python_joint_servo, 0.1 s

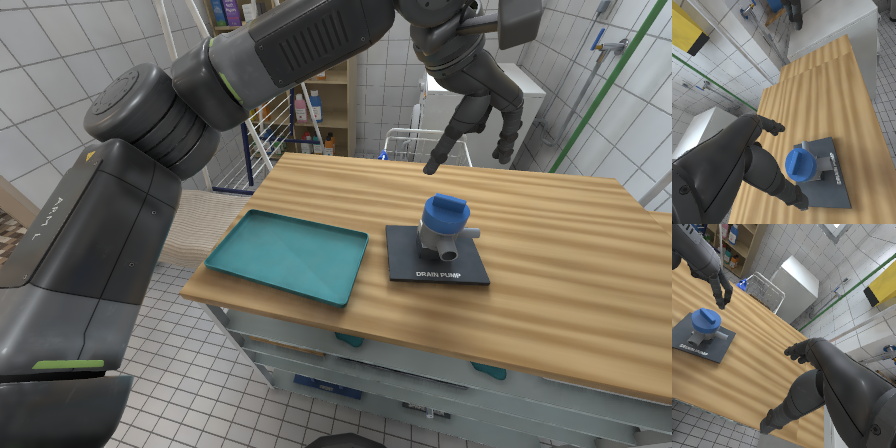R joints 8 129 35 109 117 -73 38, 413 -290 351, 0 0 -100, 100 0 0, 96, tips 15 -12 123, 21 106 124, 4 106 125, -13 107 122, -28 104 102. L joints 117 17 -76 82 98 -75 12, 508 -57 273, 0 1 -100, -53 85 1, 96, tips 16 12 123, 23 -104 125, 6 -106 126, -10 -40 66, -22 -39 60. Torso joints 198. Base. Head 17 36. Camera 147 24 466, 68 24 -70, 29 -96 -4
right.servo_j([0.139, 2.250, 0.614, 1.898, 2.038, -1.277, 0.668])
right.gripper.move(0.096)
right.move_thumb(0.015, -0.012, 0.123)
right.move_index(0.021, 0.106, 0.124)
right.move_middle(0.004, 0.106, 0.125)
right.move_ring(-0.013, 0.107, 0.122)
right.move_little(-0.028, 0.104, 0.102)
left.servo_j([2.036, 0.290, -1.329, 1.427, 1.716, -1.306, 0.205])
left.gripper.move(0.096)
left.move_thumb(0.016, 0.012, 0.123)
left.move_index(0.023, -0.104, 0.125)
left.move_middle(0.006, -0.106, 0.126)
left.move_ring(-0.010, -0.040, 0.066)
left.move_little(-0.022, -0.039, 0.060)
torso.move(0.198)
base.move(0.000, 0.000, 0.000)
head.move(0.296, 0.635)

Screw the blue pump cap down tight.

finish()
